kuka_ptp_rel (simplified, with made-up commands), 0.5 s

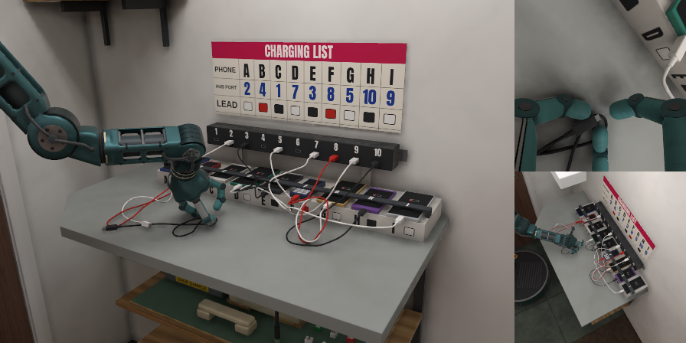R joints 13 24 63 34 -94 29, 574 -22 7, 50 8 -86, 56 -79 25, 25, tips 0 -21 136, 18 10 136, -18 10 136. Torso joints 786. Base. Camera 145 -1018 491, 46 82 -33, 87 -50 -3

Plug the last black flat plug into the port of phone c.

PTP_REL {A1 0.02, A2 -0.86, A3 4.11, A4 0.14, A5 -2.69, A6 1.80}
GRIP(26.3)
SET_middle({middle_x 1.4, middle_y -0.3, middle_z 0.2})
